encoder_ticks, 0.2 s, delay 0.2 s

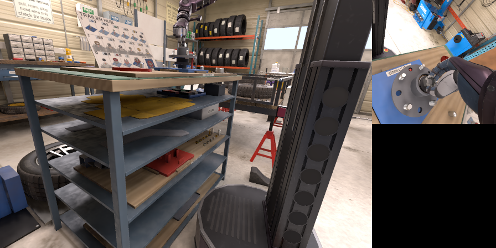R joints 87 52 -118 93 129 -47 -82, 441 -168 1004, 0 -1 -100, -14 99 -1, 20, tips 11 23 104, 20 57 105, 5 55 104, -8 34 50, -17 33 45. Torso joints 826. Base. Camera 131 707 891, 28 -91 -30, -95 -31 5
3043,2638,709,3105,3515,1516,1116,20,11,23,104,20,57,105,5,55,104,-8,34,50,-17,33,45,826,0,0,2048

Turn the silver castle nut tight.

3171,2665,497,3263,3290,1856,1643,6,15,29,103,19,50,104,6,54,104,-8,35,48,-17,34,44,831,0,0,2048
